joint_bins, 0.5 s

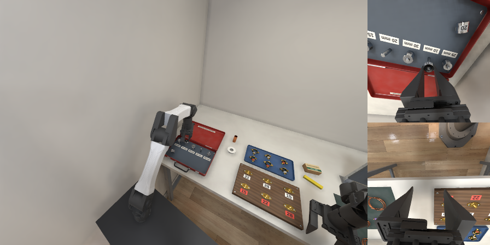R joints 0 26 94 59 91 1, 397 -302 76, 1 -1 -100, 1 100 -1, 75. L joints -12 50 58 65 92 14, 512 393 60, 11 6 -99, -45 89 0, 24. Camera 22 51 713, 62 46 -64, 60 -80 0

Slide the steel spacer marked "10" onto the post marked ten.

128 128 128 128 128 128 255 128 129 128 127 128 128 74
